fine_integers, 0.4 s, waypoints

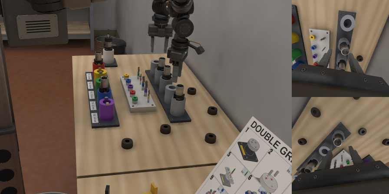R 568 -133 182, 0 0 -100, -68 -73 0, 52. L 629 162 184, -1 0 -100, 95 -33 -1, 52. Base. Camera -64 -1193 738, 38 80 -47, 92 -40 6
56829,-13312,18247,29227,-11504,-74,5229,62877,16215,18443,-25536,-18216,65,5202,0,0,0

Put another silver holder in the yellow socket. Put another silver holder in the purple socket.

58387,-14076,17664,29392,-11071,-54,5229,64541,15380,17834,-26013,-17635,-78,5202,6,0,0
